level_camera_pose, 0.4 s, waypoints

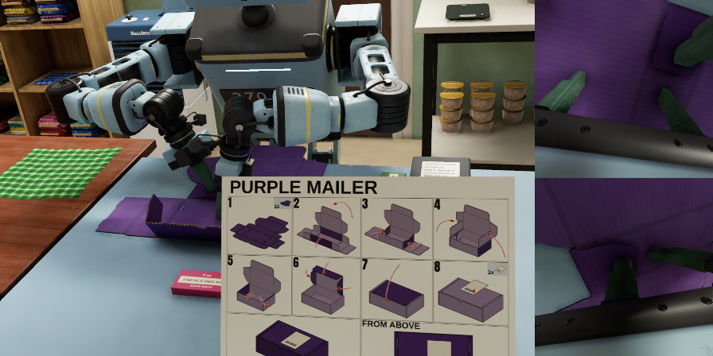R -201 671 1261, 39 92 -10, 89 -40 -23, 0. L -158 678 1188, -25 97 6, 24 0 97, 101. Base. Camera 695, -5 47 88, 99 10 0
R450668565539592490589460477000 L461670547475597506524500597101 B500500500

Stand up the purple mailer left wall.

R437656554533594492591467476000 L460673547475597505522500598101
